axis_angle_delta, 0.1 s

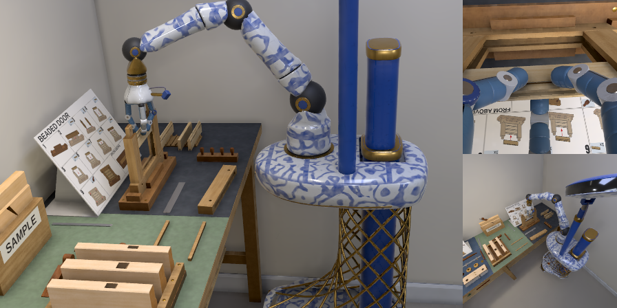R 576 99 205, 4 6 -100, 53 85 7, 21, tips 0 -21 147, 19 9 147, -12 6 151. Base. Camera -49 1715 908, 19 -88 -43, -98 -17 -8

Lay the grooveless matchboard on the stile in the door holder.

position: 0.0 0.0 -3.7; rotation: 0.47 -0.87 -0.14 0.1; gripper: 0.6; thumb: 0.0 0.1 -0.1; index: -0.1 0.1 0.0; middle: 0.7 -0.4 -0.3
base: 0.0 0.0 0.0
